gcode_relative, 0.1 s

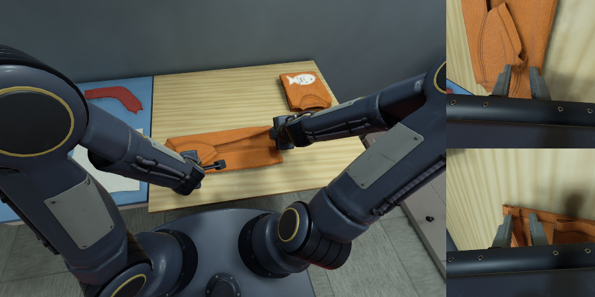R 430 -264 33, 55 0 -84, -84 0 -55, 25. L 336 49 39, 52 0 -86, -86 0 -52, 27. Base. Camera 38 -11 655, 49 -7 -87, -15 -99 0

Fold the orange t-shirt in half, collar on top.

T1 G91 G1 X-5.2 Y-0.2 Z2.2 A-0.2 B1.7 C0.0 S24.7
T2 G91 G1 X-3.2 Y0.5 Z2.0 A0.1 B1.7 C0.0 S28.6
